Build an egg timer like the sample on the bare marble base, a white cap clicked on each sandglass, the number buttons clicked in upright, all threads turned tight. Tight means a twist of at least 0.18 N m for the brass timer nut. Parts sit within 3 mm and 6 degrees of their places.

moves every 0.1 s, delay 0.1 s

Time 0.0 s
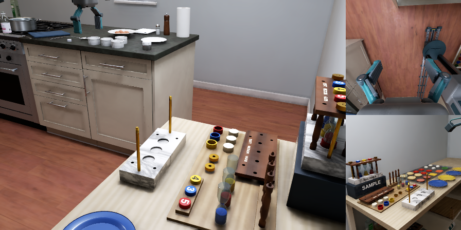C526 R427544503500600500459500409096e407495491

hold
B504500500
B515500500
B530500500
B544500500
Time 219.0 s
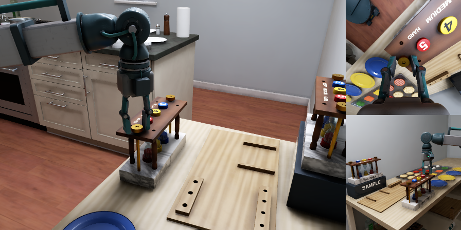C526 R479581402498600500583501556035e455528400

R500500500500458500500
hold
hold
R500500500500497500500
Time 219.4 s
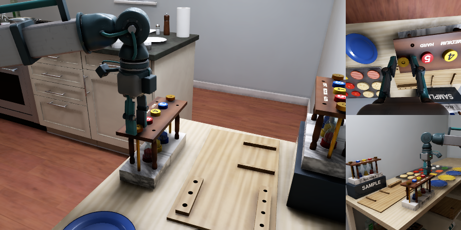C526 R479581402499600499541501591029e455528400

hold
R500500500500502500500
R500500500500516500500
R500500500500533500500
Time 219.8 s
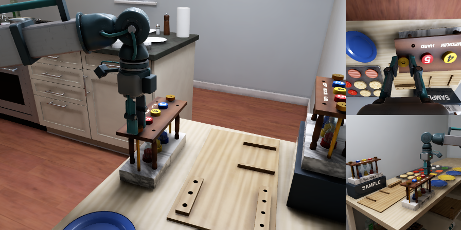C526 R479581402499600499539501592025e455528400

R500500500500553500500
R500500500499567500500
R500500500499576499500
R500500499499580499500
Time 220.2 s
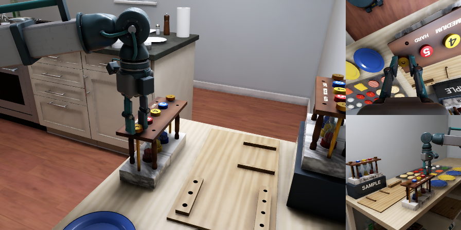C526 R479581402499600500576501565025e455528400

R500500499499581500500
R499500499499582500500
R499500499499582500500
R499500499498582500500
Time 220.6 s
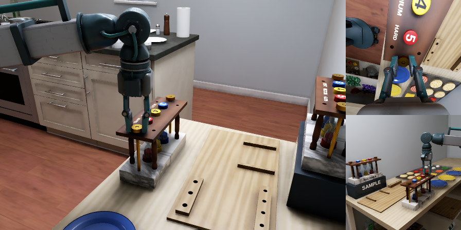C526 R479581402499600500598501483025e455528400

R499500499498582500500
R498500499498582500500
R498500500498582500500
R498500500499581500500
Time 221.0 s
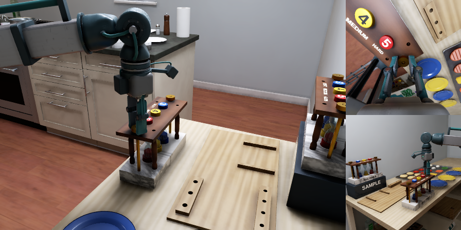C526 R480581402499600500548500412025e455528400

R498500500499581500500
R498500500499582500500
R498500501499582500500
R498500501499582500500
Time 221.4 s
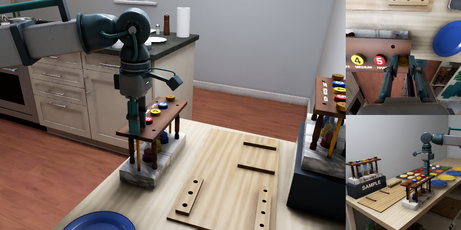C526 R480581401499600500462500408025e455528400

R498500501499582500500
R498500501499582500500
R498500502499582500500
R499500502499581500500
